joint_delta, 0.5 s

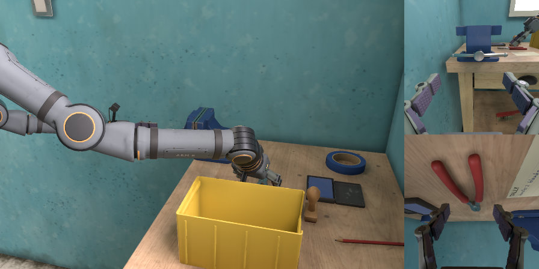R joints 40 31 42 61 -64 114, 679 -419 40, 57 36 -74, -54 84 0, 79. L joints -2 -3 77 106 -45 66, 562 41 35, 74 -68 3, -68 -74 0, 106. Torso joints 768. Camera 129 -1083 541, 45 80 -40, 87 -49 0

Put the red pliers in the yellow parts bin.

R521487443496522465500
